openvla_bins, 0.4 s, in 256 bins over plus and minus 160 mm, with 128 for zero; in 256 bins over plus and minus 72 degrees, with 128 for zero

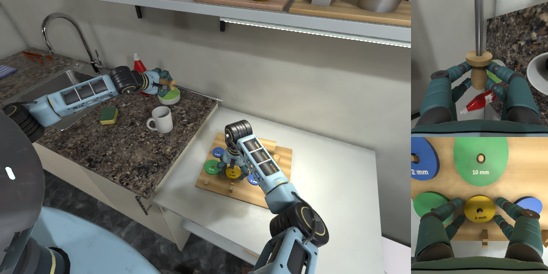R 109 134 796, 3 68 74, 95 22 -23, 56, tips 19 -37 131, 19 36 131, -19 36 131, -19 -36 131. L -164 -221 831, 42 -19 89, -23 92 31, 17, tips 19 15 130, 19 -17 131, -19 -20 131, -19 18 131. Base. Camera 705, -3 -68 -74

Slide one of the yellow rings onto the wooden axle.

128 128 128 128 128 128 109 128 132 128 128 124 128 128 124 128 128 132 128 128 128 128 128 128 128 4 128 128 128 128 128 128 128 128 128 128 128 128 128 128 128
